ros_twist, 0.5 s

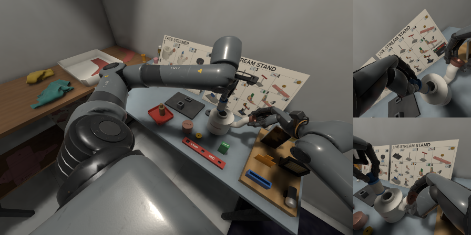R 559 35 962, -15 67 -73, 98 22 0, 26, tips 17 23 123, 25 65 124, 6 66 124, -14 61 121. L 545 170 1024, 0 0 -100, -100 -6 0, 10, tips 17 -31 124, 24 -58 124, 6 -57 125, -14 -43 57. Base. Head 42 50. Camera 108 52 1357, 48 43 -76, 67 -74 0

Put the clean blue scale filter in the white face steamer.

right_twist: {linear: {x: 0.000, y: 0.000, z: 0.000}, angular: {x: 0.00, y: 0.00, z: 0.00}}
right_gripper: {position: 0.011}
right_thumb: {thumb_x: 0.000, thumb_y: 0.000, thumb_z: 0.000}
right_index: {index_x: 0.000, index_y: 0.000, index_z: 0.000}
right_middle: {middle_x: 0.000, middle_y: 0.000, middle_z: 0.000}
right_ring: {ring_x: 0.000, ring_y: 0.000, ring_z: 0.000}
left_twist: {linear: {x: 0.012, y: -0.029, z: -0.024}, angular: {x: 0.00, y: 0.00, z: -0.04}}
left_gripper: {position: 0.000}
left_thumb: {thumb_x: 0.000, thumb_y: 0.000, thumb_z: 0.000}
left_index: {index_x: 0.000, index_y: 0.000, index_z: 0.000}
left_middle: {middle_x: 0.000, middle_y: 0.000, middle_z: 0.000}
left_ring: {ring_x: 0.000, ring_y: 0.000, ring_z: 0.000}
cmd_vel: {linear: {x: 0.000, y: 0.000}, angular: {z: 0.000}}
head: {pan: 0.00, tilt: 0.00}
